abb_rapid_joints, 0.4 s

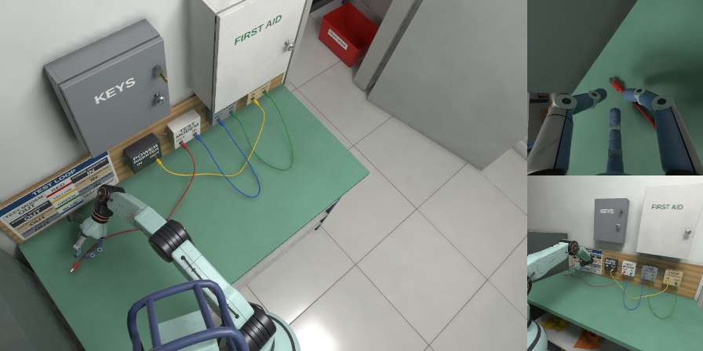R joints -10 59 55 -129 -76 -120, 570 300 54, -25 74 -62, 20 -59 -78, 28, tips 0 -23 147, 19 11 147, -19 11 146. Torso joints 264. Base. Camera -74 227 1677, 28 -37 -89, -61 -78 13
MoveAbsJ [-9.8,59.4,54.9,-128.9,-76.0,-120.5], vmax, fine, tool0;
g_MoveTo 28.5;
Set_thumb [0.0,-22.6,146.9];
Set_index [19.2,11.2,146.6];
Set_middle [-19.0,11.0,146.3];
Set_torso [264.3];
Set_base [0.0,0.0,0.0];

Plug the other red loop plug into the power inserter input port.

MoveAbsJ [-11.0,59.8,54.8,-128.7,-75.2,-120.3], vmax, fine, tool0;
g_MoveTo 28.6;
Set_index [19.8,11.0,147.0];
Set_middle [-19.1,11.0,146.3];
Set_base [0.0,0.1,0.0];
